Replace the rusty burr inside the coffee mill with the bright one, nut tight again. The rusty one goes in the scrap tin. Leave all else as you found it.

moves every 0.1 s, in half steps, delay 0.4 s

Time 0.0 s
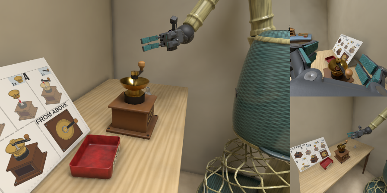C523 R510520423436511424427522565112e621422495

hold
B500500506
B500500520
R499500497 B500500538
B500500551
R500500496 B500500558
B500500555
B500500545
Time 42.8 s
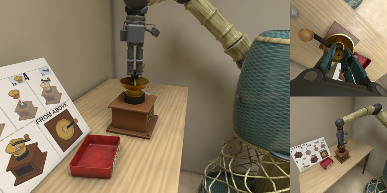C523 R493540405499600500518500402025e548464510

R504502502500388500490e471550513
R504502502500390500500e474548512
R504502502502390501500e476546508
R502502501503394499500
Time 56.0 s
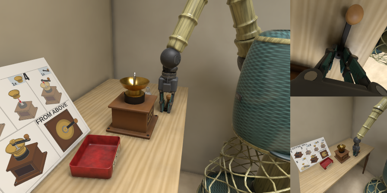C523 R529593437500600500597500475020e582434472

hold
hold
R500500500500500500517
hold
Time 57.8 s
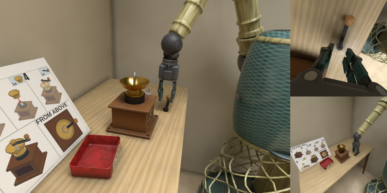C523 R528576436499600502597501477038e593428476

R451412451526484502500e462514504
R442422442530480499500e436526493
R437432433534478499500e426536470
R431446428537478498500e417548448
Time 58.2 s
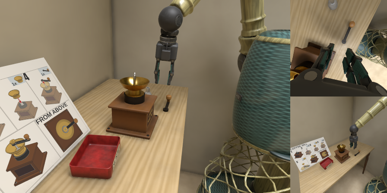C523 R522556430498599512599504484038e603424474

R427458426538478496500e407560436
R432478430538480496500e404568437
R443496440533482496500e420566436
R463518462521488497500
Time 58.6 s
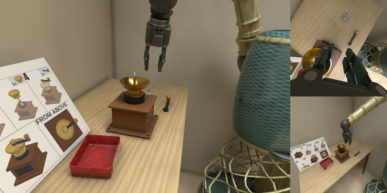C523 R508536416494593536600506502038e591429473

R485528481
R497522496
R500508500500498500500
hold
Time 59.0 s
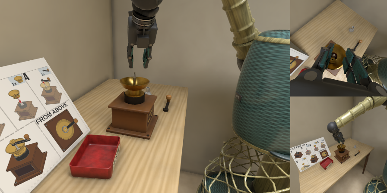C523 R495532402490582556599500516038e573442460

hold
R498514499500498500500e479512514
R498528499500496500500e463522524
R496538498500496500500e468520515
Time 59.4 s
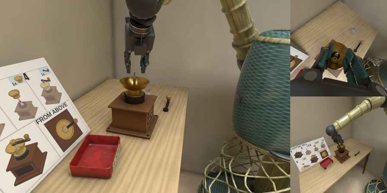C523 R494535401490581558598500517038e570445455

R499538497500496500500e481514502
R502532496e488510496
R501528498e493508496
R500516500e496504498
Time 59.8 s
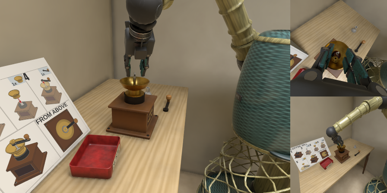C523 R494538401489581558598500519038e566448458

Re500502500
hold
hold
hold
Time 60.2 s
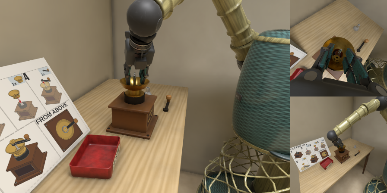C523 R493546401488581558598500521038e563450458

R500504500
R500508500
R500510500
R500510500
R500510500
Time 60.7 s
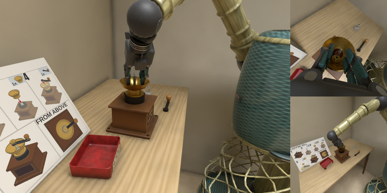C523 R493546401488581558598500521038e563450458

R500508500
R500506500
R500500500
hold
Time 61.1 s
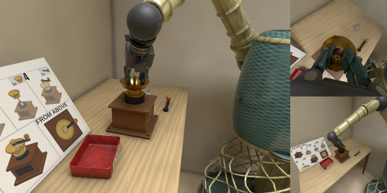C523 R493548401488581558598500521038e562451457

hold
hold
hold
hold
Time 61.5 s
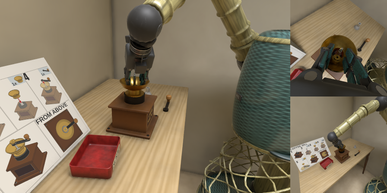C523 R494549401488581558598500521038e562451457

R500500500500500500472
hold
hold
hold
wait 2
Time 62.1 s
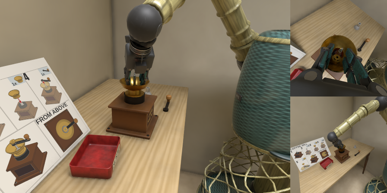C523 R493549401488581558598500521034e562451457

Re496504504
Re479514521
Re462524537
Re456530543
R499502502500500500500e455534542
